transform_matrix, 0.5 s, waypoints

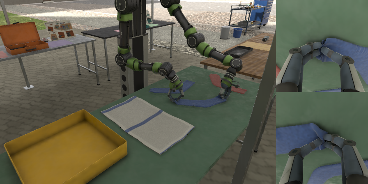R 436 -126 12, 3 1 -100, -85 -53 -3, 4, tips 0 -9 140, 12 12 142, -12 12 142. L 656 127 12, 0 -3 -100, -14 -99 3, 0, tips 0 6 139, 12 -10 142, -12 -10 142. Base. Camera 1119 -1115 705, -65 60 -47, 69 72 -3
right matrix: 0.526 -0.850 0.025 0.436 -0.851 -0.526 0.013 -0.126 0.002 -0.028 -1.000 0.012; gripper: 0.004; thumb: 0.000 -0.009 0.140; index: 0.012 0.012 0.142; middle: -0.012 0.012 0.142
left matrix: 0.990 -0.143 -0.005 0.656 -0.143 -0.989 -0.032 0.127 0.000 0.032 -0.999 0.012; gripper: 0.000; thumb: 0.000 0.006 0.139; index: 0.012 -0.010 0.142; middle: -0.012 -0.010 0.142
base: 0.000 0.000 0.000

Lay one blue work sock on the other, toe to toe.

right matrix: 0.526 -0.850 0.028 0.443 -0.851 -0.525 0.015 -0.122 0.002 -0.032 -0.999 0.011; gripper: 0.000; thumb: 0.000 0.004 0.135; index: 0.012 -0.001 0.140; middle: -0.012 -0.001 0.140
left matrix: 0.990 -0.143 -0.005 0.653 -0.143 -0.989 -0.033 0.119 0.000 0.034 -0.999 0.011; thumb: 0.000 -0.005 0.135; index: 0.012 0.001 0.140; middle: -0.012 0.001 0.140
